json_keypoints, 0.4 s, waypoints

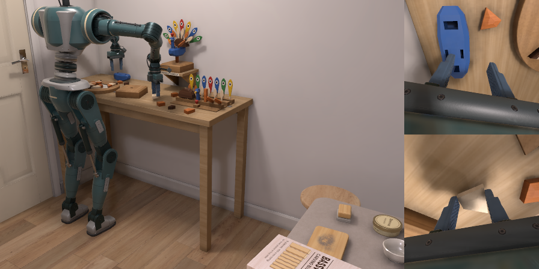R 296 -376 43, 0 0 -100, -43 -91 0, 45. L 517 161 91, -1 0 -100, -97 26 1, 56. Base. Camera -1414 -1844 643, 78 52 -36, 56 -83 0
{"right": {"points": [296.2, -376.3, 163.1, 310.1, -346.4, 43.2, 282.4, -405.5, 43.0]}, "left": {"points": [517.3, 160.5, 211.5, 479.8, 170.6, 91.7, 553.4, 150.8, 91.2]}, "base": [0.0, 0.0, 0.000]}

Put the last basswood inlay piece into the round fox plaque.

{"right": {"points": [296.2, -239.0, 210.1, 313.1, -212.8, 90.1, 277.4, -264.3, 90.2]}, "left": {"points": [517.4, 160.6, 211.4, 479.9, 170.7, 91.6, 553.5, 150.8, 91.1]}, "base": [0.0, 0.1, 0.000]}
